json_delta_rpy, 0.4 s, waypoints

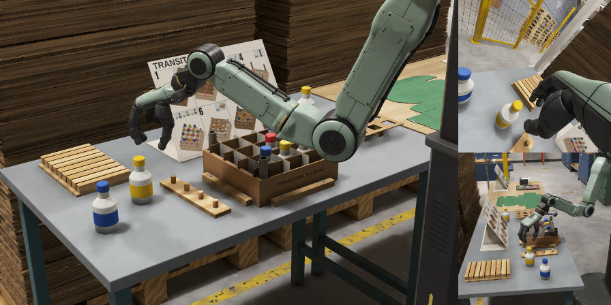R 595 348 158, 11 6 -99, 86 49 13, 41, tips 19 26 148, 31 86 150, 8 87 149, -13 48 80. Base. Camera -815 994 780, 78 -48 -39, -53 -85 -2

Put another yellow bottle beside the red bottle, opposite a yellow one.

{"arm": {"position": {"x": 0.0, "y": 35.3, "z": -8.3}, "rotation": {"roll": 0.4, "pitch": -0.2, "yaw": 0.4}, "thumb": {"thumb_x": 0.1, "thumb_y": 0.7, "thumb_z": 0.0}, "index": {"index_x": -0.1, "index_y": -0.4, "index_z": 0.0}, "middle": {"middle_x": 0.0, "middle_y": 0.1, "middle_z": 0.0}, "ring": {"ring_x": 0.0, "ring_y": 0.2, "ring_z": -0.7}}}
